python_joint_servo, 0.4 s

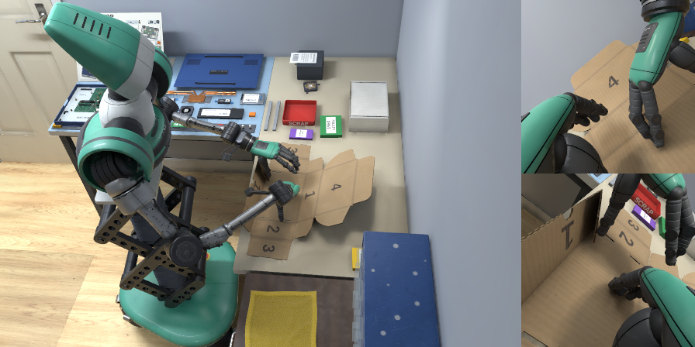R joints 33 25 -40 89 65 -70 -50, 459 -44 816, 0 2 -100, 14 99 2, 96, tips 16 -8 123, 21 106 124, 4 105 126, -12 106 122, -28 104 102. L joints -4 25 -27 121 -2 -38 23, 455 68 864, 44 -18 -88, -82 32 -47, 96, tips 15 10 124, 21 -106 124, 4 -106 126, -13 -107 122, -28 -104 102. Torso joints 301. Base. Camera 505 -1159 2170, -7 68 -73, 100 1 -9
right.servo_j([0.569, 0.442, -0.698, 1.553, 1.141, -1.228, -0.871])
right.gripper.move(0.096)
right.move_thumb(0.016, -0.008, 0.123)
right.move_index(0.021, 0.106, 0.124)
right.move_middle(0.004, 0.105, 0.126)
right.move_ring(-0.012, 0.106, 0.122)
right.move_little(-0.028, 0.104, 0.102)
left.servo_j([-0.068, 0.442, -0.474, 2.108, -0.040, -0.665, 0.405])
left.gripper.move(0.096)
left.move_thumb(0.015, 0.010, 0.124)
left.move_index(0.021, -0.106, 0.124)
left.move_middle(0.004, -0.106, 0.126)
left.move_ring(-0.013, -0.107, 0.122)
left.move_little(-0.028, -0.104, 0.102)
torso.move(0.301)
base.move(0.000, 0.000, 0.000)

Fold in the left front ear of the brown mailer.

right.servo_j([0.577, 0.435, -0.713, 1.532, 1.123, -1.239, -0.863])
right.gripper.move(0.095)
right.move_thumb(0.016, -0.008, 0.124)
right.move_middle(0.004, 0.099, 0.128)
left.servo_j([-0.024, 0.519, -0.472, 2.140, 0.048, -0.555, 0.391])
left.move_thumb(0.016, 0.013, 0.123)
left.move_middle(0.004, -0.105, 0.126)
